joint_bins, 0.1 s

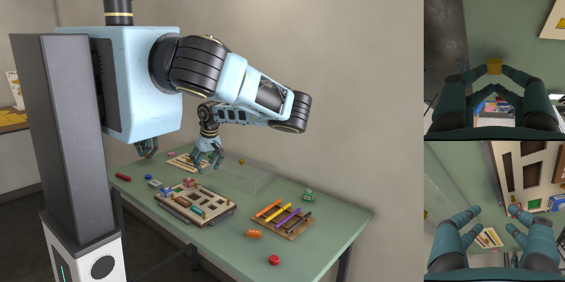R joints 64 18 -97 103 -123 69 106, 369 54 96, 10 21 -97, -96 28 -4, 43, tips 19 -30 131, 19 30 131, -19 29 131, -19 -29 131. L joints 80 70 -121 92 -87 64 -63, 342 408 44, -28 -4 -96, 12 -99 0, 17, tips 18 17 130, 19 -17 131, -19 -5 126, -19 6 127. Torso joints 781. Base. Camera -318 -652 557, 67 66 -35, 70 -71 0

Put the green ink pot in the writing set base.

127 138 130 130 126 124 131 97 128 128 128 128 128 128 128 128 128 128 128 128 130 127 129 141 121 131 130 6 128 128 128 128 128 128 128 128 128 128 128 128 128 128 128 128
